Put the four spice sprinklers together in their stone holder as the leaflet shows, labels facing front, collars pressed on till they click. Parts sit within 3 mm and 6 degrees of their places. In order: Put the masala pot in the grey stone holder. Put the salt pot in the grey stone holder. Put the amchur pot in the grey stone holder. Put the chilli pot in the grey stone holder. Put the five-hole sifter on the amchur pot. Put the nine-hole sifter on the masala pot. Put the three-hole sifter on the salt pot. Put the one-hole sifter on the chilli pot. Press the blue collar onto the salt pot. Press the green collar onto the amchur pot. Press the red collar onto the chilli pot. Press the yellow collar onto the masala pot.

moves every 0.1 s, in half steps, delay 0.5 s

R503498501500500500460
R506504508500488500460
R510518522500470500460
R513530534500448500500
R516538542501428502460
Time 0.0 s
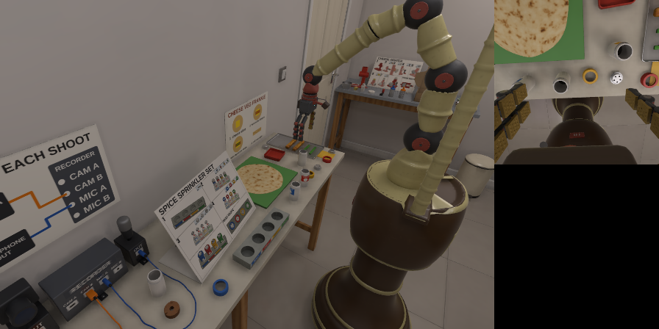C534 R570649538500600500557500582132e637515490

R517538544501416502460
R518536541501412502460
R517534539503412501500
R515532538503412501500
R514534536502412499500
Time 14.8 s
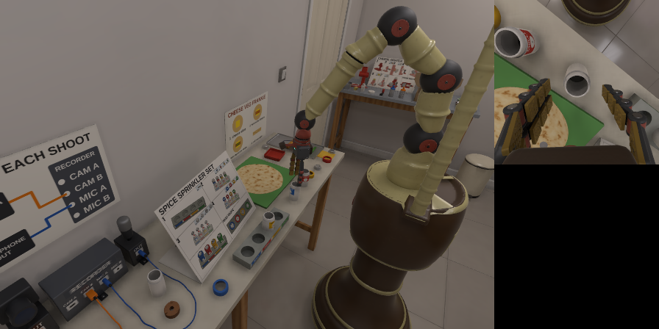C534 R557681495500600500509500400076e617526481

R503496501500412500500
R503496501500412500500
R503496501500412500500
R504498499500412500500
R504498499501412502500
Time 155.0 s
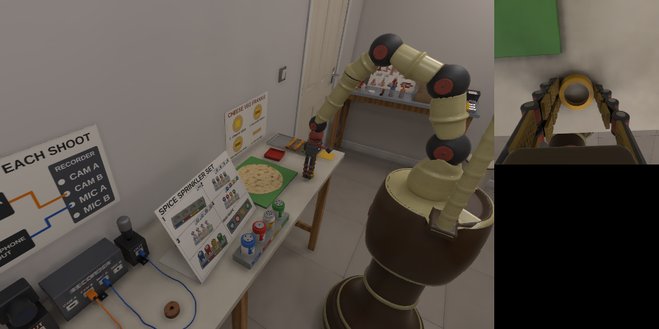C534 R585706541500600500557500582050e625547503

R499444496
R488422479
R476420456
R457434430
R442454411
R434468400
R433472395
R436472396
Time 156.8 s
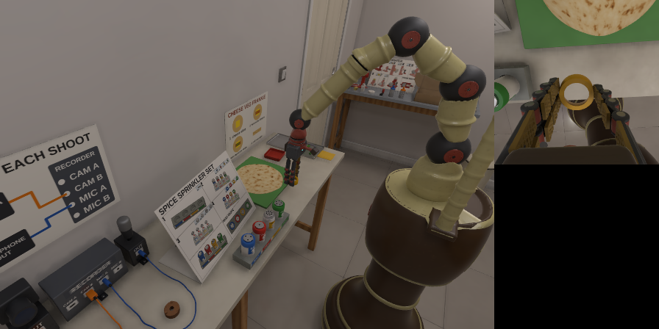C534 R550677487501600501557499582050e621531468

R444492408481500479500
R450508418487500487500
R461524430493500493500
R477532455
R491532479
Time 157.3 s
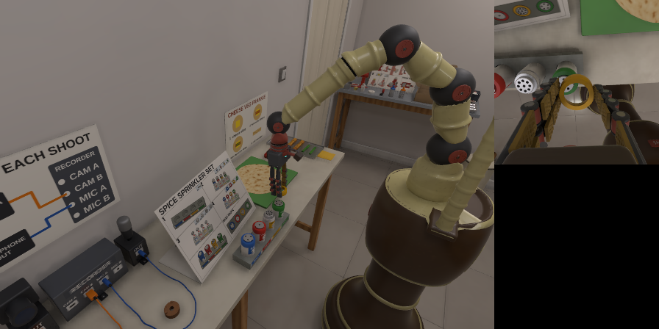C534 R533670460512599493557499582050e610536458

R498518497
hold
hold
hold
R500504500
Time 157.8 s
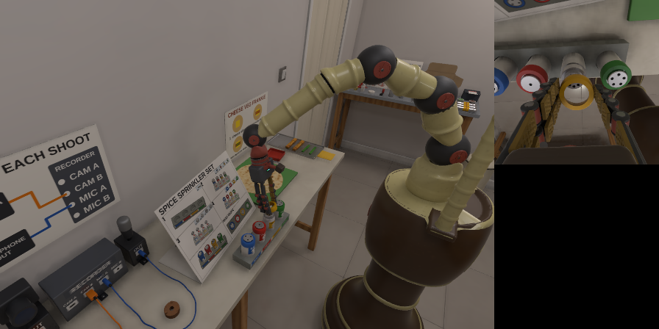C534 R522675442522597486557499582050e595548452

R498510501
R498514504498498501500
R499514503
R501510502
R504506499
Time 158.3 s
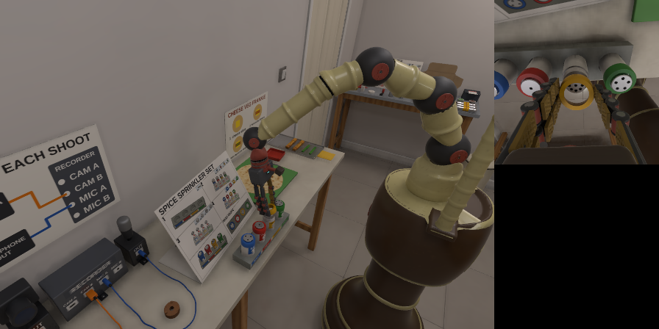C534 R522677442521597486557500582050e594549452

R508502497502500503500
R511500495503500505500
R509498496506500508500
R508498497508500512500
R506498498509500513500
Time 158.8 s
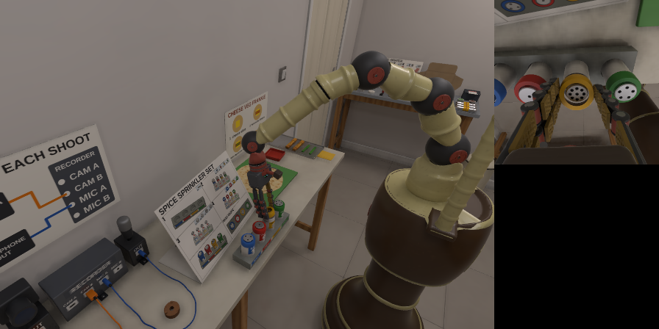C534 R520681443521597485557500582050e592552453

R507500500510500512500
R504502499512500514500
R503502498510500515500
R504504499509500513500
R504504499508500512500
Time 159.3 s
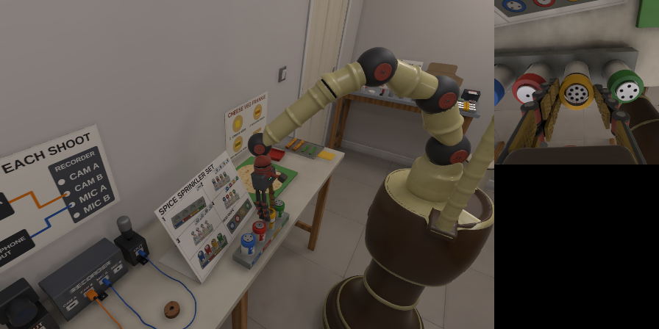C534 R522682442514598490557500582050e595549451

R504510499506500508500
R503514501
R503516501
R504524502
hold
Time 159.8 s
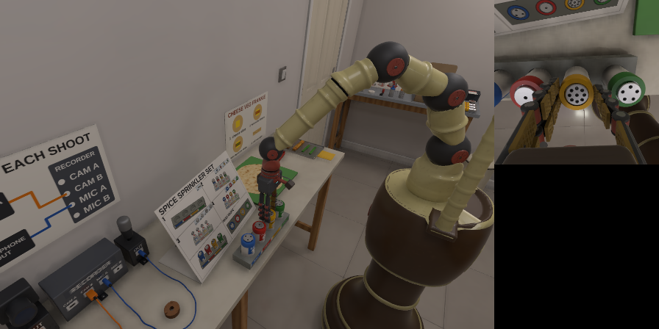C534 R522684442502600499557500582050e600545448

R506522501
hold
hold
R506512501
R506502501
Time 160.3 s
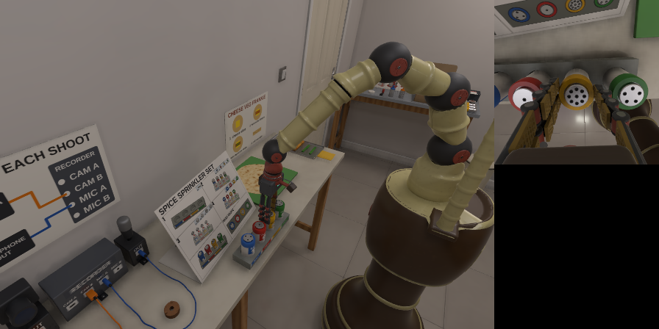C534 R522685441499600500557500582050e600545447

R506494501
R507486500
hold
hold
R506494501
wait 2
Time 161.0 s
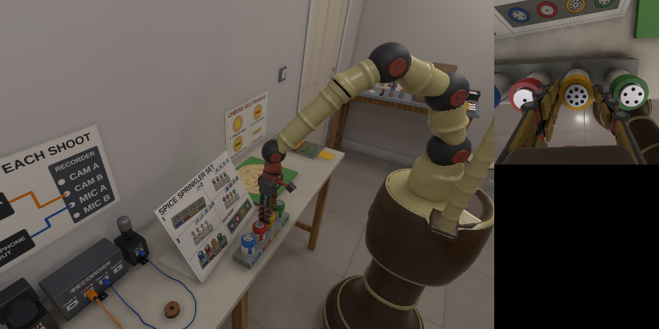C534 R522685441500600500557500582050e600545447

R503502501
R503506501500500500510
R503504501
hold
hold
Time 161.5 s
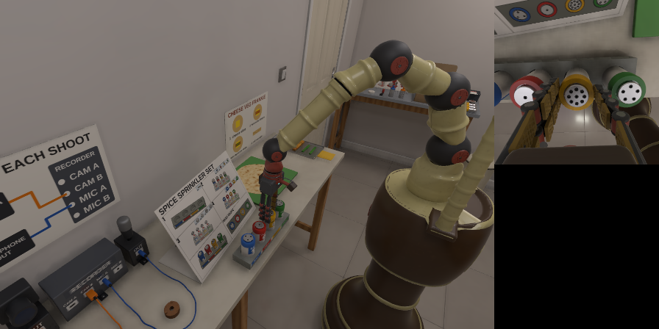C534 R523684441499600500557500582050e602544447

hold
hold
R504494502
R504476502
R503454501
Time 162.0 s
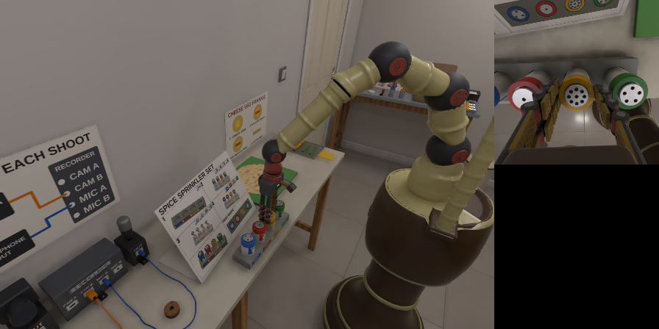C534 R522685441500600500557500582051e601545447

R503430501
R504420499
R503418501
R503426501
R503444501
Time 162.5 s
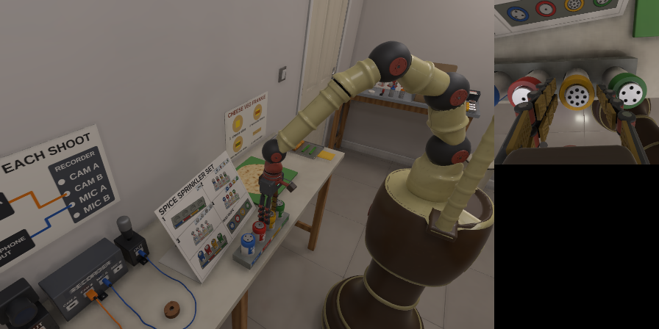C534 R523684442500600500557500582060e602544447

R503462501
R503480501
hold
hold
hold
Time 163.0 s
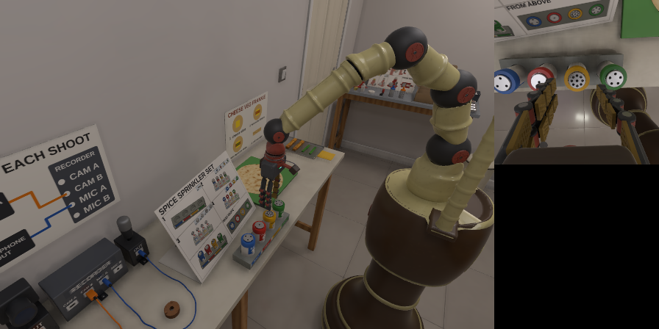C534 R523665441499600500557500582060e610535447

hold
hold
hold
hold
hold
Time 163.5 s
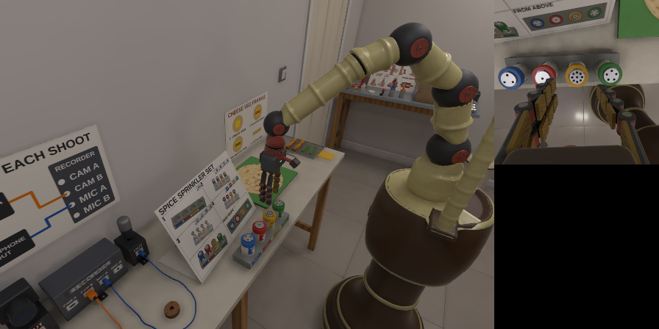C534 R523661441500600500557500582060e611533447

hold
hold
hold
hold
hold
